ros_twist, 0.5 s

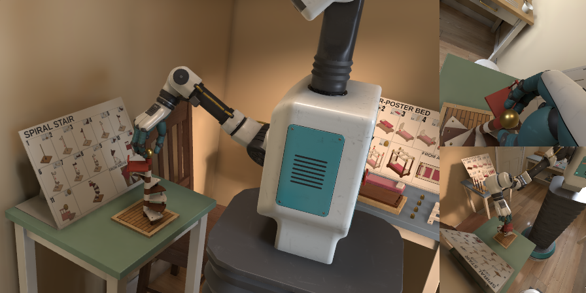R 481 -334 231, -1 0 -100, 52 85 -1, 28, tips 15 25 124, 24 68 125, 7 68 125, -10 40 66, -22 40 59. Base. Camera -84 852 872, 26 -87 -42, -94 -33 10

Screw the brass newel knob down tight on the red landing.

twist: {linear: {x: 0.000, y: 0.002, z: 0.000}, angular: {x: 0.01, y: 0.00, z: 0.42}}
gripper: {position: 0.023}
thumb: {thumb_x: 0.000, thumb_y: 0.008, thumb_z: 0.000}
index: {index_x: 0.000, index_y: -0.007, index_z: 0.000}
middle: {middle_x: 0.000, middle_y: -0.008, middle_z: 0.000}
ring: {ring_x: 0.000, ring_y: 0.000, ring_z: 0.000}
little: {little_x: 0.000, little_y: 0.000, little_z: 0.000}
cmd_vel: {linear: {x: 0.000, y: 0.000}, angular: {z: 0.000}}
